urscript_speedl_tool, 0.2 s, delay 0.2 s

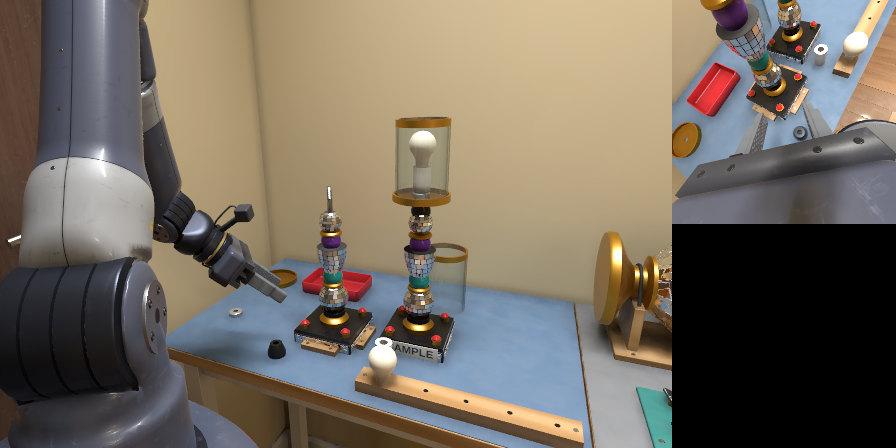R -121 327 690, 69 69 22, 30 1 -95, 53. Base. Camera 458, -1 29 96, 100 4 0

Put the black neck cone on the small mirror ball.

speedl(in_tool([-0.090, 0.008, 0.043, 0.08, -0.02, -0.13]), a=5)
rq_move(132)
set_base([0.000, 0.000, 0.00])
